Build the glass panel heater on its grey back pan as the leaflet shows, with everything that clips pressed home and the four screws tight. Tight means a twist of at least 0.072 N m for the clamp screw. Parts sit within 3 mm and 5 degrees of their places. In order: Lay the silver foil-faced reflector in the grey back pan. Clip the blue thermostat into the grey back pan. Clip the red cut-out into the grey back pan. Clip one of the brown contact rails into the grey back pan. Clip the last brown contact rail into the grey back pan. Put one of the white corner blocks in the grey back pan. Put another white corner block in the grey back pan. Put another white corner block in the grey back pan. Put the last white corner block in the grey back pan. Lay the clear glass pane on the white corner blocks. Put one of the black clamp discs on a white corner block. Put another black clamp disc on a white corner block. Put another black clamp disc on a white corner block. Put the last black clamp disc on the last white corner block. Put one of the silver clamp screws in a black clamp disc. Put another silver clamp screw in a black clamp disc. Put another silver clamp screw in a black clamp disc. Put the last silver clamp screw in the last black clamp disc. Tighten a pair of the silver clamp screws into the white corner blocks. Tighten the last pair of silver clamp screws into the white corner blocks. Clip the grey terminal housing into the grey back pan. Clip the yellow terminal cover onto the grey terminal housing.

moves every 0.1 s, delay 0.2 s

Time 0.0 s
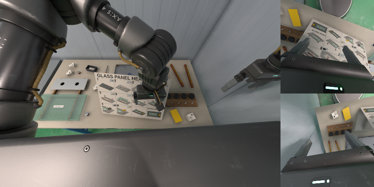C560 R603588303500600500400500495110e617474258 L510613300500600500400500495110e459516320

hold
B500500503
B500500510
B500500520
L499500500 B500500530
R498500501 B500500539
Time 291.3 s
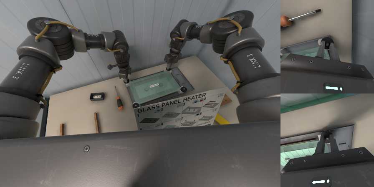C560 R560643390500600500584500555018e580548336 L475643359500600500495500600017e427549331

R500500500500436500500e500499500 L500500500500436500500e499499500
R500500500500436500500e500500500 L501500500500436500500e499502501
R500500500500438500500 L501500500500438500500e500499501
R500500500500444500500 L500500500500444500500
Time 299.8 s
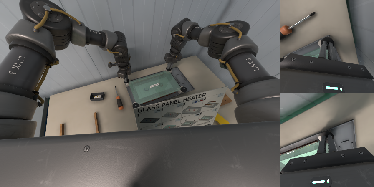C560 R560643390500600500600500499008e581554336 L475643359500600499551501586007e433538330

R500500499500558500500e500501500 L500500500501558500500e497503500
R500500499500559500500e499500500 L500500500500559500500e498501499
R500500499500560500500e499499499 L500500500500559500500e499501499
R499500499500559500500e500499500 L500500500500559500500e500500500
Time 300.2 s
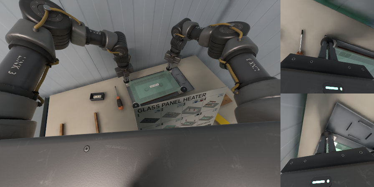C560 R560643390500600500571500430008e581554336 L475643359500600500597500526007e433538330

R499500500500559500500e500499500 L500500500500559500500e499501501
R499500500500558500500 L500500500500559500500
R499500500500559500500e500501499 L500500500500559500500e500498500
R499500500500560500500e500499500 L500500500500559500500e498502501
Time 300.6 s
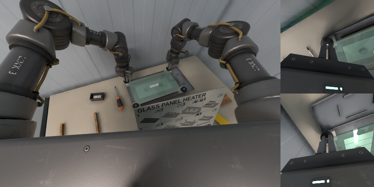C560 R560643390500600500502500400008e581555336 L475643359500600500587500451007e432538330

R499500500500559500500e499497501 L500500500500558500500
R499500500500559500500 L500500500500559500500e499500500
R500500500500558500500e501501499 L500500500500559500500e499499500
R500500500500560500500e501499500 L500500500500559500500e497503501
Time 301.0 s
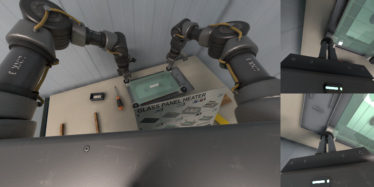C560 R560643390500600500432500427008e581555336 L475643359500600501529501404007e433538330

R500500500500556500500 L500500500500555500500
R500500500500538500500 L500500500500537500500e499500500
L500500500500517500500
hold
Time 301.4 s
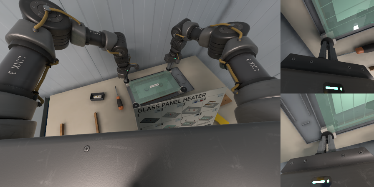C560 R560643390500600500401500488008e581555336 L475643359500600501461501408007e432538330

hold
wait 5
R500500501500499500510 L500501500500499500510
R500500501500494500509 L500501500500494500500
R500500501500475500500 L500501500500475500500
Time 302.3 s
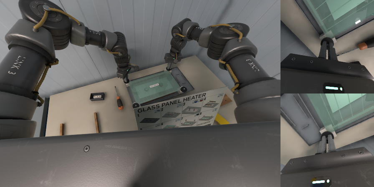C560 R560643390500600500400500491008e581555336 L475643359500600501458501409007e432538330

R500500501500454500500 L500500501500454500500
R500500501500440500500e498486501 L500500501500440500500
R500500501500436500500 L500500501500437500500
R500500499500436500500 L499501500500437500500
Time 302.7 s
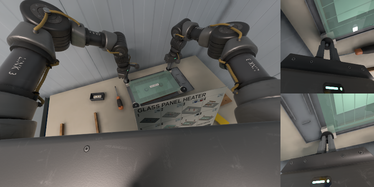C560 R560643390500600500411500454009e580553336 L475643359500600501496501400017e430542331

R500500499500437500500 L500500500500437500500
R500500499500437500500e499492501 L500500500500436500500
R500500500500437500500e499497500 L500500500500437500500e498509500
R500500500500437500500e500500500 L500500499500437500500e498504500
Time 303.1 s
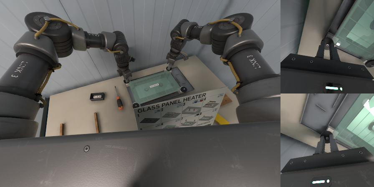C560 R560643390500600500476500403017e580548336 L475643360500600500572500430017e428549331

R500500500500436500500e500501500 L500500500500436500500e500500500
R500500500500436500500e500500500 L500500500500436500500e501502501
R500500500500437500500e500501500 L500500500500437500500e501499501
R500500500500436500500 L500500499500436500500e500500501
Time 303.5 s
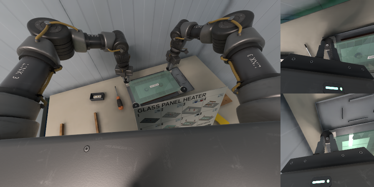C560 R560643390500600500555500417017e580548336 L475643359500600500600500506017e427549331

R500500500500436500500e500499500 L500499500500436500500e501498499
R500500500500435500500e501501500 L500500500500436500500e501500501
R500501499500436500500e502504500 L500501500500437500500e499501499
R500500500500437500500e501500500 L500499500500437500500e499500499
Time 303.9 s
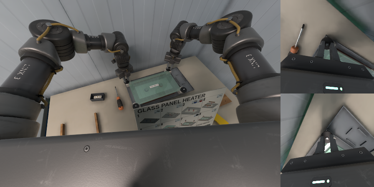C560 R560644390500600500599500486017e579549336 L475644359500600500562500578017e428550331

R500500500500437500500e501501500 L500500500500437500500e499501500
R500500500500437500500e501501500 L500500499500437500500e501500500
R500500499500436500500e501499500 L500500499500436500500
R500500500500436500500e499499500 L500500500500436500500e499499500
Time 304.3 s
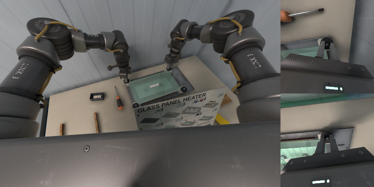C560 R560643390500600500577500563017e580548336 L475643359500600500484500599017e427550331

R500500500500437500500e500500500 L500500500499437500500e500501500
R500500500500439500500 L500499500499439500500e501496501
R500500500500445500500 L501500499500445500500
R500500500500463500500 L500500500500463500500
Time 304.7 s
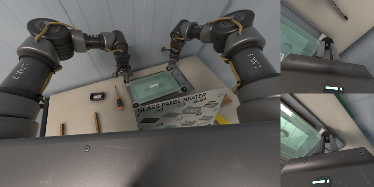C560 R560643390500600500505500600017e580547336 L475643359500600499416500555017e427550331

R500500500500484500483 L500501500500483500483
R500500500500496500500 L499500501500495500500
R500500500500498500500 L500500500500498500500
R500500500500497500500 L500500500500498500500
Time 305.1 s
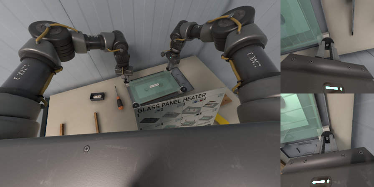C560 R560643390500600500463500593011e579546336 L475643359500600500401500514013e427551331

R500500500500501500500 L500500500500501500500
R500500500500520500500 L500500500500520500500
R500500500500541500500 L500500500500541500500e504487501
R500500500500555500500 L500499500500555500500
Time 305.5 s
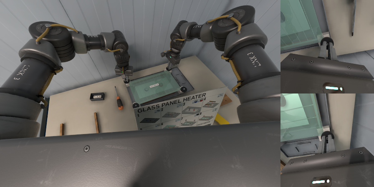C560 R560643390500600500463500593008e579546336 L475643359500600500401500514007e427551331

R500500500500559500500 L500499500500559500500
R500500500500559500500 L500499500500559500500
R500500500500559500500 L500499500500559500500e507483499
R500500500500559500500 L500499500500559500500
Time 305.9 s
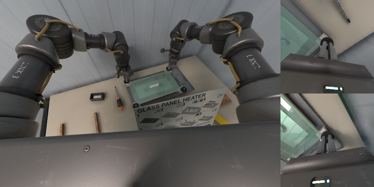C560 R560643390500600500531500595008e580551336 L475644359500600499434501575007e429546331

R500500500500558500500 L500499500500559500500
R500500500500559500500e500504499 L499499500500559500500
R500500500500559500500 L499499500500559500500e507492500
R500500500500559500500e499499500 L499499500500559500500
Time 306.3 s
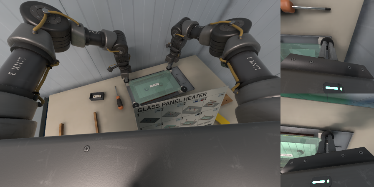C560 R560642390500600500589500546008e581553336 L475642359500600499505501600007e432539330

R500500500500559500500 L499499500500559500500e502498500
R500500500500559500500e501498500 L499499501500559501500e500500500
R500500500500559500500e501498499 L500499501500559501500
R500500500500559500500 L500499501500559500500e500500500
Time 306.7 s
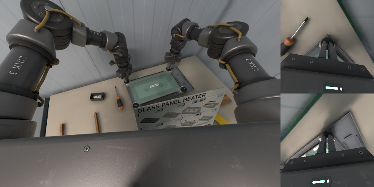C560 R560643390500600500596500471008e581555336 L475643359500600500573500568007e432539330

R500500500500559500500e500501500 L500499501500559500500e500500500
R500500500500559500500e500498500 L500499501500559500500e498501500
R500500500500559500500e500497500 L500499501500559500500e500500500
R500500500500559500500 L500499501500559500500
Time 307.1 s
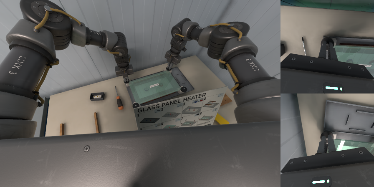C560 R560643390500600500548500412008e581554336 L475643359500600500600500498007e432539330

R500500500500559500500e500501500 L500499501501559500500e501500500
R500500500500559500500e500499500 L500499501501560500500e500499500
R500500500500558500500 L500499501500559500500e499501500
R500500500500559500500e501500500 L500499501500560500500e500499500
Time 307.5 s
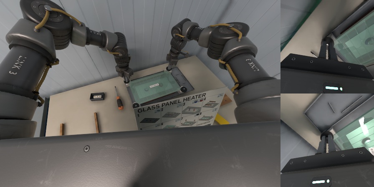C560 R560643390500600500473500404008e581555336 L475643359500600500570500429007e432539330

R500500500500559500500e500499500 L500499501501559500500e500499500
R500500500500559500500e500498500 L500499501501559500500e499500500
R500500500500556500500e500499500 L500499500500555500500
R500500500500538500500 L500499500500537500500
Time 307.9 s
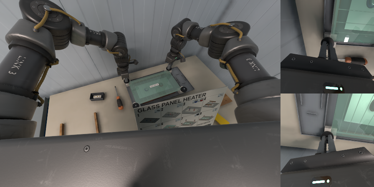C560 R560643390500600500414500450008e581554336 L475643359500600500499500400007e432538330

R500500500500517500500 L500499500500517500500
hold
hold
hold
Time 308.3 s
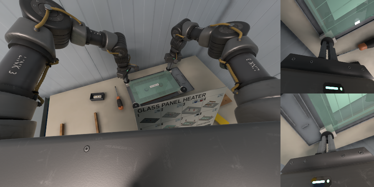C560 R560643390500600500400500491008e581555336 L475643359500600500458500409007e433537330

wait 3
L500498500
hold
hold
R500500500500499500510 L500498500500499500510
R500500500500494500509 L500498500500494500500
R500500500500475500500 L500499500500475500500
R500500500500454500500 L500501499500454500500
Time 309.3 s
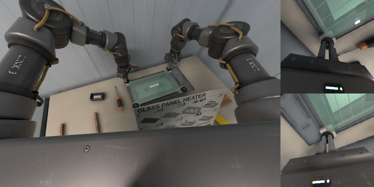C560 R560643390500600500401500488018e581554336 L475643359500600500460500408017e433537330

R499500500500441500500 L500501500500441500500
R499500500500436500500e497486500 L500500500500436500500
R500500500500436500500 L500500500500436500500
R501500499500436500500 L500500499500436500500
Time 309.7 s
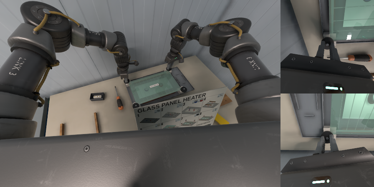C560 R560643390500600500430500428017e580551336 L475643359500600500527500404017e430542330

R500500499500437500500e500496500 L500500500500437500500
R500500500500437500500e500500501 L500500500500437501500
R500500500500436500500e500503500 L500500500500436501500e499507500
R500500500500437500500 L500500499500437500500
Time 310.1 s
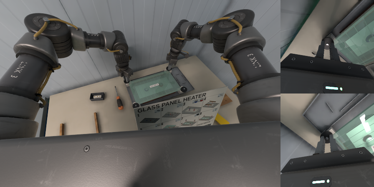C560 R560643390500600500507500400017e580548336 L475643359500600500590500456017e427548331

R500500500500436500500e500501500 L500500500500437500500e501500501
R500500500500436500500e500501500 L500500500500436500500e502500501
R500500500500436500500e501502500 L500500500500436500500e502497500
R501500500500437500500e500499500 L500500499500437500500e499499500
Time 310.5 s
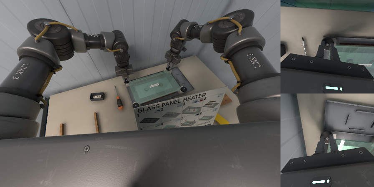C560 R560643390500600500579500438017e580548336 L475643359500600500593500537017e428549331

R500500500500436500500e500500500 L500500499500436500500e500500501
R499500500500437500500e500500500 L500499500500437500500e502500501
R499500500500436500500e500501500 L500500500500436500500e500503501
R500500500500437500500e501500500 L500500500500437500500e501499501
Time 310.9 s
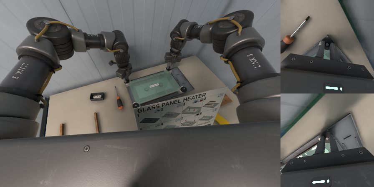C560 R560643390500600500599500517017e579548336 L475643359500600500535500594017e427549331

R500500500500436500500e501500500 L500500500500436500500e501500501
R501500499500436500500e501499500 L500499500500436500500e499499499
R501500499500436500500e502500501 L500500499500436500500e498502499
R500500500500437500500e500500500 L500500500500437500500e499501500
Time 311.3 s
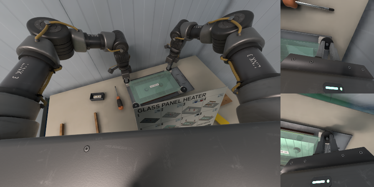C560 R560643390500600500554500584017e580548336 L475643359500600500454500589017e427549331

R499500500500439500500 L500500500500439500500
R500500500500444500500 L500499500500444500500
R500500500500463500500 L500500500500463500500e498507500
R500500500500484500483 L500500500500484500482
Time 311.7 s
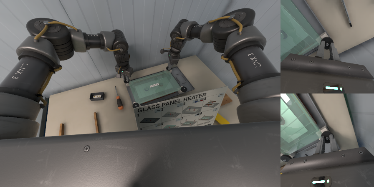C560 R560642390500600500477500597017e579546336 L475642359500600500404500529017e426551331

R500500500500496500500 L500500500500496500500
R501500500500498500500 L500500500500498500500
R500500500500497500500 L500500500500497500500
R500500500500501500500 L500500500500501500500
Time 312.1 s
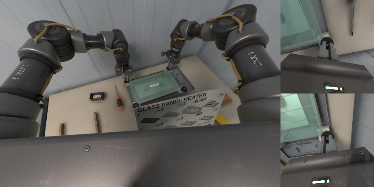C560 R560642390500600500462500593008e579545336 L475642359500600500401500514007e426551331

R500500500500520500500 L500500500500520500500
R500500500500541500500 L500500500500541500500
R500500500500554500500 L500500500500554500500e504486501
R500500500500558500500 L500500500500558500500
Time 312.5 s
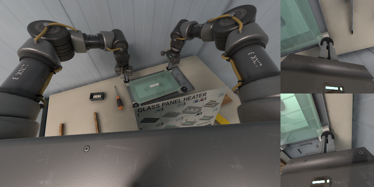C560 R560642390500600500484500599007e579546336 L475642359500600500407500536007e427550331

R500500500500559500500 L500500500500559500500
R500500500500559500500 L500500500500559500500
R500500500500558500500 L500500500500559500500e508483499
R500500500500559500500 L500500500500559500500
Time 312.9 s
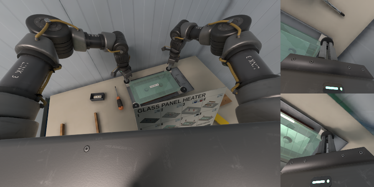C560 R560644390500600500557500582007e580552336 L475643359500600500457500590007e428546331

R500500500500559500500e501506499 L500500500500559500500
R500500500500560500500e499500501 L500500500500560500500
R500500500500559500500 L499500500500559500500e506493500
R500500500500559500500e500501501 L499500500500559500500
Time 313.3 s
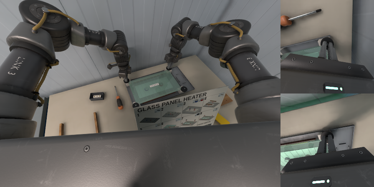C560 R560642390500600500598500519008e580553336 L475642359500600499533501594007e432539330

R500500500500560500500e501500500 L500500500500560500500e500499500
R500500500500559500500e501498500 L500500500500560500500e499501500
R500500499500559500500 L500500500500559500500
R500500500500559500500e500500500 L500500500500559500500e499501500
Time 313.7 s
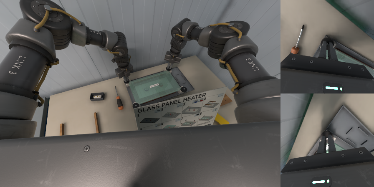C560 R560643390500600500584500445008e581554336 L475643359500600500590501545007e433538330

R500500500500559500500 L500500500501559500500
R500500500500559500500e498498500 L500499500500559500500e497502499
R499500500500560500500e499498500 L500499500500559500500e498502500
R500500500500559500500 L500499500500559500500
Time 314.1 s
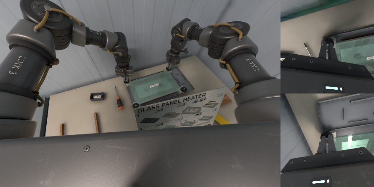C560 R560643390500600500522500402008e581555336 L475643359500600500595500469007e433538330

R500500500500559500500e500501501 L500500500500559500500e499500500
R500500500500560500500e499499501 L500500500500560500500
R500500500500559500500 L500500500500559500500e499501500
R500500500500560500500e500501500 L500500500500560500500e499502500
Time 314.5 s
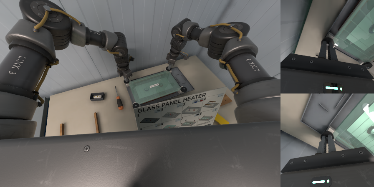C560 R560643390500600500448500415008e581554336 L475643359500600501547501412008e432539330

R500500500500560500500e500500499 L500500500500560500500
R500500500500556500500e500498500 L500499500500556500500e498500500
R500500500500538500500 L500499500500538500500
L500500500500518500500
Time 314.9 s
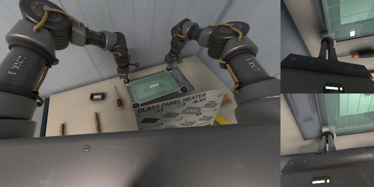C560 R560643390500600500403500475008e581554336 L475643359500600500473500404007e432538330

R500500500500504500500
hold
hold
hold
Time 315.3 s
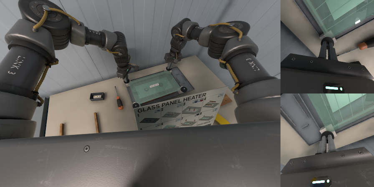C560 R560643390500600500400500490007e581554336 L475643359500600500458500409007e432538330

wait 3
R500500500500499500510 L500501501500498500510
R500500500500494500500 L500501501500494500500
R500500500500475500500 L500501501500475500500
R500500500500454500500 L500501500500454500500
R499500500500440500500 L500500500500440500500
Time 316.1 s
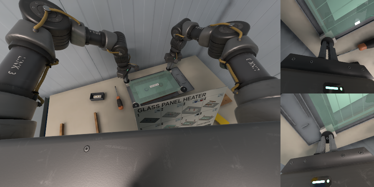C560 R560643390500600500402500479017e581554336 L475643360500600500468500405017e432539330

R499500499500437500500e498485502 L499500500500437500500
R500500499500437500500 L499500500500436500500
R501500499500437500500 L500500499500437500500
R500500500500437500500e499497501 L500500500500436500500
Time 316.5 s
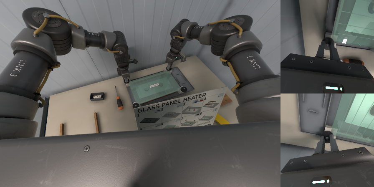C560 R560643390500600500447500415017e580549336 L475643359500600500546500411017e429546331

R500500500500436500500e499501500 L500500500500436500500e498507499
R500500500500436500500e500503500 L500500500500436501500
R500500500500437500500e499500500 L500500499500437501500e503499501
R500500500500437500500e499499501 L501500499500437500500
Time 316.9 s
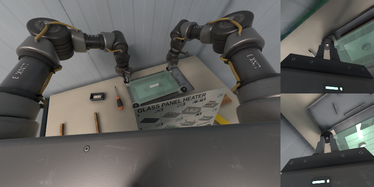C560 R560643390500600500528500404017e580548336 L475643359500600500597500476017e427549331

R500500500500436500500e499499500 L500499500500436500500e501499501
R500500500500436500500e500501500 L500501500500436500500e502499501
R499500500500436500500e501500501 L499500500500436500500e502497501
R500500500500436500500e501501501 L500500499500436500500e501498501
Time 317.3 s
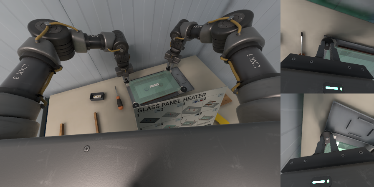C560 R560643390500600500589500455017e579548336 L475643359500600500583501555017e428550331

R500500499500436500500e501499501 L500499500500436500500
R500500500500437500500e501498501 L500499500500437500500e501500501
R500500500500437500500e501499500 L500500500500437500500e501501501
R500500500500436500500e501501500 L500500500500436500500e500498500
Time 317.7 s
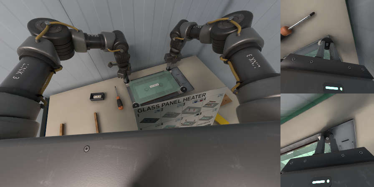C560 R560643390500600500593500536017e579548336 L475643359500600500515500599017e427550331

R500500500500437500500e501501500 L500500500500437500500e500500500
R500500500500436500500e501501500 L500500500500437500500e499502501
R500500500500436500500 L500500500500436500500e499500501
R500500500500439500500e499495500 L500500499500438500500e499501500
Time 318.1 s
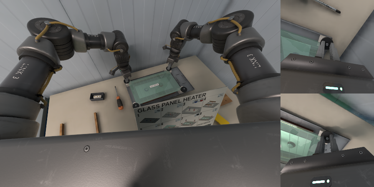C560 R560643390500600500535500594017e580548336 L475643359500600500437500578017e427550331

R500500499500445500500 L500500500500445500500
R500500500500464500500 L500500500500464500500
R501500500500483500482 L500500500500484500483
R500500500500495500500 L500499500500495500500
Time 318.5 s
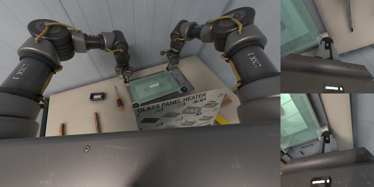C560 R560643390500600500466500594017e579546336 L475643359500600500402500518017e427551331

R500500500500498500500 L500500500500498500500
R500500500500498500500 L500500500500497500500
R500500500500501500500 L500500500500501500500
R500500500500519500500 L500500500500520500500
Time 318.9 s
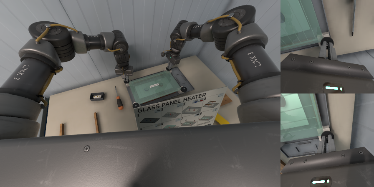C560 R560643390500600500461500592008e579545336 L475643359500600500401500512007e426552331

R500500500500541500500 L500500500500541500500e504489500
R500500500500556500500 L500500500500556500500
R500500500500559500500 L500500500500558500500
R500500500500559500500 L500500499500559500500e505485500
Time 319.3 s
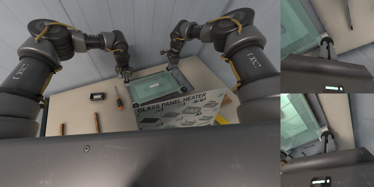C560 R560643390500600500503500600008e580548336 L475643359500600500415501552007e427549331

R500500500500559500500 L499500500500559500500
R500500500500559500500 L499500500500559500500
R500500500500559500500 L499500500500560500500e508483499
R500500500500558500500e500506501 L500500500501559500500
